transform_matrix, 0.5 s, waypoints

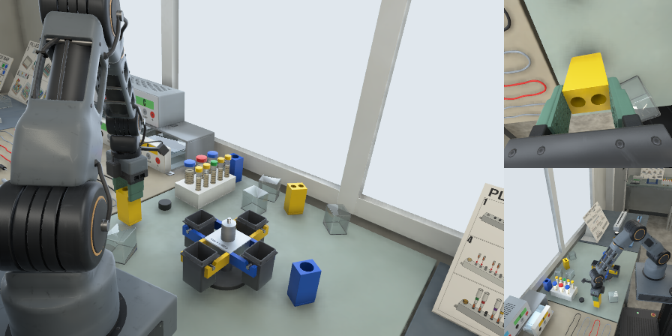R 433 232 105, 0 0 -100, -20 -98 0, 48. Base. Camera -191 -369 591, 83 35 -43, 43 -90 9
matrix: 0.981 -0.195 -0.003 0.433 -0.195 -0.981 -0.002 0.232 -0.002 0.002 -1.000 0.105; gripper: 0.048
base: 0.000 0.000 0.000

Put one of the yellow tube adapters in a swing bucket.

matrix: 0.981 -0.196 -0.003 0.372 -0.196 -0.981 -0.001 0.086 -0.003 0.002 -1.000 0.195; gripper: 0.038
base: 0.000 0.000 -0.001
